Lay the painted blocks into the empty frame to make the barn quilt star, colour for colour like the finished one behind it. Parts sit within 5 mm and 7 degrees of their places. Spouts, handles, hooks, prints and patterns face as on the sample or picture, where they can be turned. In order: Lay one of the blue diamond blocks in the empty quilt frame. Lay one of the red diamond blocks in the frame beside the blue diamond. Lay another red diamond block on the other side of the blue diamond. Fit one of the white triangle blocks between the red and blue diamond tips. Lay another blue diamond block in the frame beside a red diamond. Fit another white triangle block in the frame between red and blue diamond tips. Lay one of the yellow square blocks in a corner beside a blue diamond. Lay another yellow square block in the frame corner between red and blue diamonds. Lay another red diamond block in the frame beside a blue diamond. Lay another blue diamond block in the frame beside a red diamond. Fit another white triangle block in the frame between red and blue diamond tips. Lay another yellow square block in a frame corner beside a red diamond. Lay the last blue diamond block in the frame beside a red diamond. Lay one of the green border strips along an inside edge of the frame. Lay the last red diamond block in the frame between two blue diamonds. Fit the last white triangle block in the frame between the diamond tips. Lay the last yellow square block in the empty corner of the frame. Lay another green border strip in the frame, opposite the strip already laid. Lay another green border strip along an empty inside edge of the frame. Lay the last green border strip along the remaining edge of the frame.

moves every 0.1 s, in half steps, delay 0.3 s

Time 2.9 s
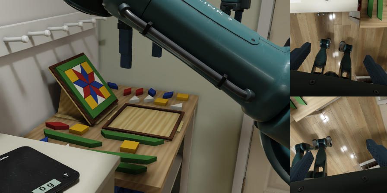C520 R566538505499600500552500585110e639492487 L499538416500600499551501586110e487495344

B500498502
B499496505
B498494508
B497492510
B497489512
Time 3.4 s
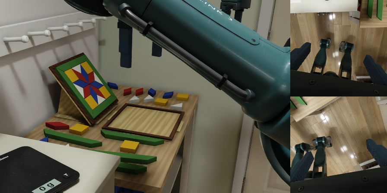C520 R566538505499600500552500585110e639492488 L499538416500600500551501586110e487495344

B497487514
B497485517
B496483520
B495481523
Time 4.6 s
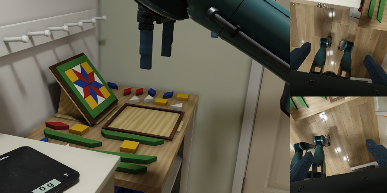C520 R558538514499600500537500593110e633492509 L507538416500600500536501593110e507495342

B492466540
B492464541
B492463543
B491462544
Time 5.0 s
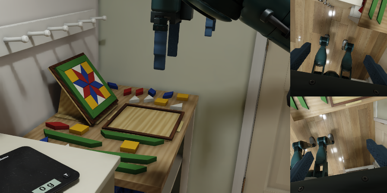C520 R552538519499600500527500596110e627492522 L512538416500600500526501597110e520495343

B491461546
B491461546
B491460547
B490459548
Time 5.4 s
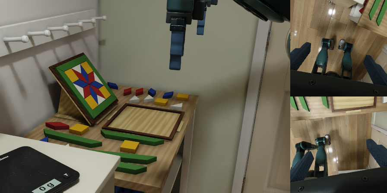C520 R545538525499600500515500599110e618492537 L517538417500600500513501599110e535495345

B490458549
B491458549
B491457549
B490457549
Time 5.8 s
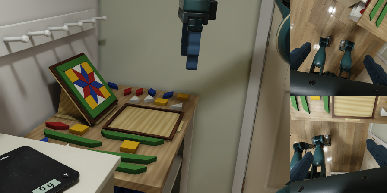C520 R536538529499600500501500600110e607492552 L524538419500600500499500600110e551495350

B490457550
B490458550
B491458549
B491458549
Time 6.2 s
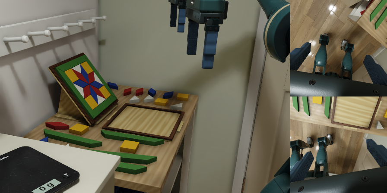C520 R526538533500600500486500599110e593492566 L530538422500600499485501599110e567495358

B491459548
B490459548
B490460547
B491460546
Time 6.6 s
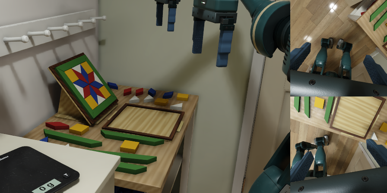C520 R515538535500600500472500596110e577492577 L535538426500600499471501596110e581495368

B492461545
B492462544
B491464543
B491465541
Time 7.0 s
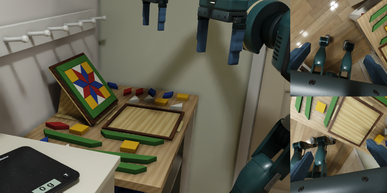C520 R506538536500600500459500591110e561492586 L541538430500600499458501591110e594495379

B492466539
B493467538
B493469536
B493471535
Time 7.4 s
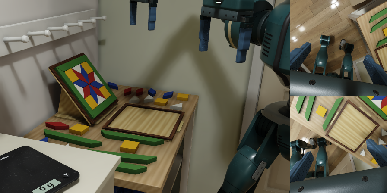C520 R496538535500600500448500585110e545492592 L544538435500600499447501585110e603495391

B493473532
B493474530
B494476528
B495478526
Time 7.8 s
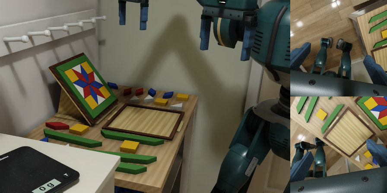C520 R488538533500600499439500579110e531492595 L547538439500600499438501578110e610495402

B495480524
B495481522
B496484519
B496486517
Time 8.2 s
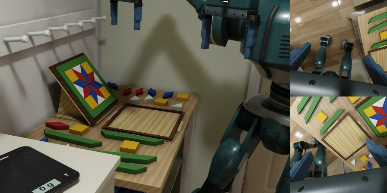C520 R483538532500600499433500574110e520492597 L549538443500600499432501573110e615495411

B497488514
B497490512
B498492509
B498495506
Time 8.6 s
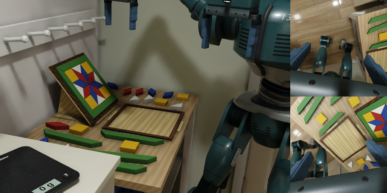C520 R479538530500600499429500570110e512492597 L550538445500600499428501569110e618495417

B499497504
hold
hold
hold
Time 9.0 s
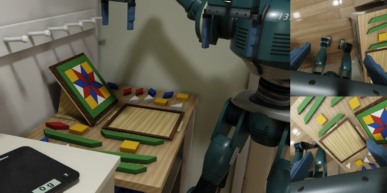C520 R477538529500600499427500568110e508492597 L550538446500600499426501567110e619495420

hold
R500504500
R499512502501498498500
R499524502501496498500e488522504
R499534502499494496500e480536508
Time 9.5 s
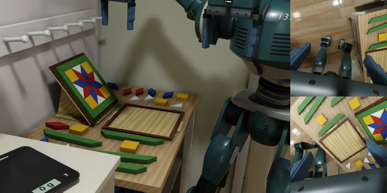C520 R477538529500600499426500568110e508492597 L551538446500600499425501567110e620495421

R499546504499494496500e478544509
R500556506500492494500e478552514
R504564508498492493500e478564516
R505570510496492492500e481574519
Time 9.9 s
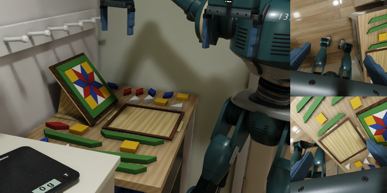C520 R477543530502600499424502565110e505496598 L551538446500600499425501567110e620495421

R506576513496492494500e484586522
R510582514496492494500e490592524
R513586517494494494500e499596527
R516588520493496496500
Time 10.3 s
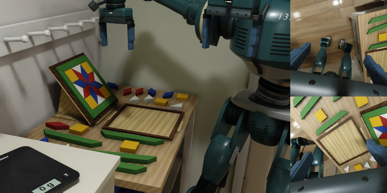C520 R477557531507600498421507561110e501509601 L551538446500600500425501567110e620495421

R521586526492500497500
R524584529492502497500e535606535
R526582534492506497500e549596537
R528578541494510500500e561588538
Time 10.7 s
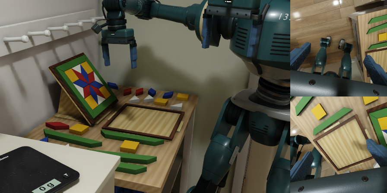C520 R480576535511599494419512557110e501529607 L551538446500600500425501567110e620495421

R531574546496512501500e572586537
R531568551499516502500e578576533
R533562553501518503500e586566533
R533554558503520505500
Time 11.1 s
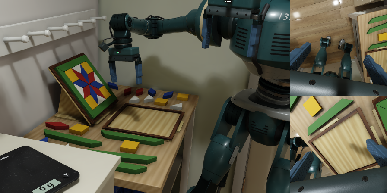C520 R486593543511599489422516561110e510550615 L551538446500600500425501567110e620495421

R534548562504520506500
R536540563505520504500
R534534562507520504500e590526515
R533528560509520503500e585522512
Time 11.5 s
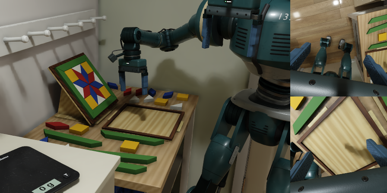C520 R493606555507599488431514571110e528565622 L551538446500600500425501567110e620495421

R531522557509518503500e577512509
R529516552509516503500e568506506
R525512544509514503500e556502504
R522508535508512503500e544500502
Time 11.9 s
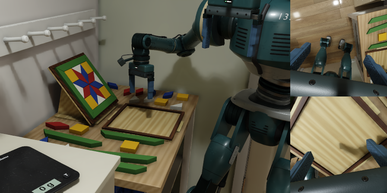C520 R500613569503600493442508581110e548571626 L551538446500600500425501567110e620495421

R516504527506510502500e534498501
R511502518504506501500e522498499
hold
hold
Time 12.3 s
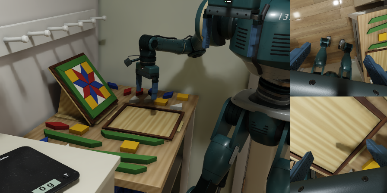C520 R506615577500600498450502586110e560571627 L551538446500600499425501567110e620495421

hold
R497500509503496499460
R490502524503490497460
R473504554504476495460
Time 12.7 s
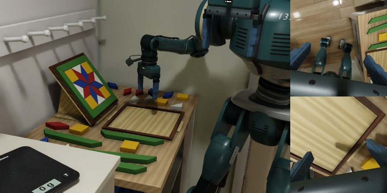C520 R506615579500600499451500587110e563571627 L551538446500600499425501567110e620495421

R459506585506462494460e491482508
R448510609510452491467e487488506
R443510620510448491500e480496502
R439512625511446491500e474496502
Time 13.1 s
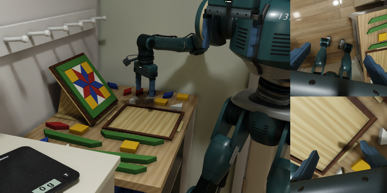C520 R503616587503600502441500581081e563569628 L551538446500600500425501567110e620495421

R438514627513444494500e470496501
R436516628515444494500e469500498
R436516628516444497500e464506494
R434520628516444497500e465510490
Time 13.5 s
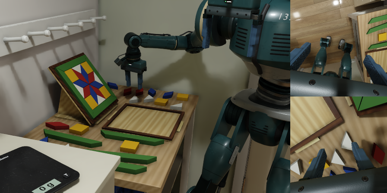C520 R491618612507599510415501553053e559567629 L551538446500600500425501567110e620495421

R434522628517444499500e460510488
R434524628517446499500e456510485
R435526624516446501500e454496491
R440526609516452503500
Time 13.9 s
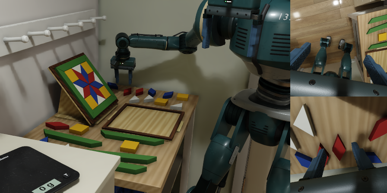C520 R478622639504597522401501516053e552568628 L551538446500600500425501567110e620495421

R451526589513460504500
R468520559509474503500
R481512532506486502500
R490506511
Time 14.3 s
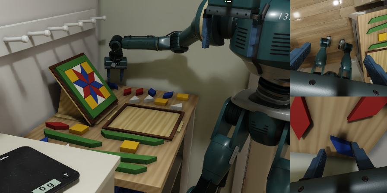C520 R466627663494595531402501480053e542567626 L551538446500600499425501567110e620494421

R497502503501498503500
hold
hold
R503506499
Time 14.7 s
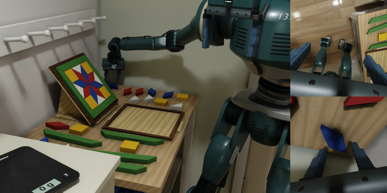C520 R462630669491594533404501471053e537566625 L551538446500600499425501567110e620494421

R507512498501500498500
R509520497499502497500
R507524498
R504524499
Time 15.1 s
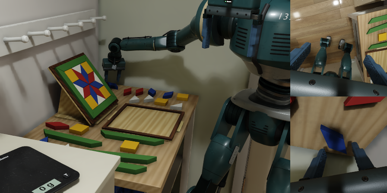C520 R463631669490594533404500470053e537566625 L551538446500600499425501567110e620494421

R500518500
R500510500
R500506500
hold
